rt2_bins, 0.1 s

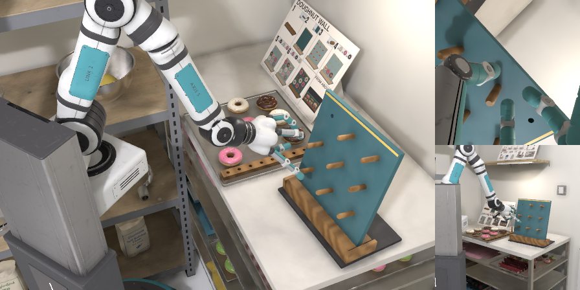R 436 -394 218, 75 -47 -46, 31 -36 88, 37, tips 0 -27 146, 112 -36 130, 15 21 146, -16 22 147, -109 -36 133. Base. Camera -563 -835 1146, 62 43 -66, 54 -84 -3

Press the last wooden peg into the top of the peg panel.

0 136 134 127 140 135 122 195 128 128 128 128 128 128 128 128 128 128 128 128 128 128 128 128 128 128
